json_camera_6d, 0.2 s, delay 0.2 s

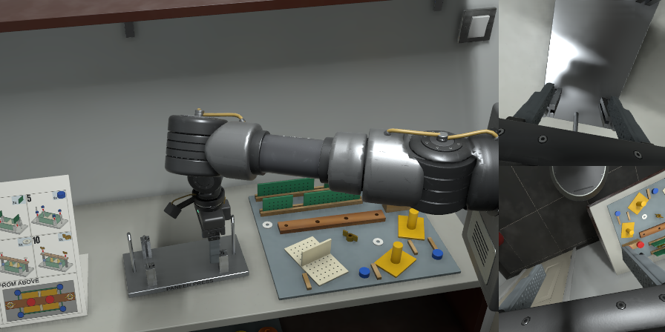R 605 -145 1236, 1 81 59, -100 0 2, 110. L -88 178 1469, -1 81 58, -25 -56 79, 78. Base. Camera 1066, -1 -81 -59
{"right": {"position": [0.605, -0.145, 1.236], "rotation": [-0.014, 0.588, -0.809, -1.000, 0.001, 0.018], "gripper": 0.110}, "left": {"position": [-0.088, 0.178, 1.469], "rotation": [-0.967, 0.142, -0.211, -0.255, -0.563, 0.786], "gripper": 0.078}, "base": [0.000, 0.000, 0.000]}

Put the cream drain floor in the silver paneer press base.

{"right": {"position": [0.604, -0.145, 1.235], "rotation": [-0.014, 0.588, -0.809, -1.000, 0.001, 0.018], "gripper": 0.110}, "left": {"position": [-0.061, 0.171, 1.474], "rotation": [-0.970, 0.150, -0.191, -0.243, -0.568, 0.786], "gripper": 0.078}, "base": [0.000, 0.000, 0.000]}
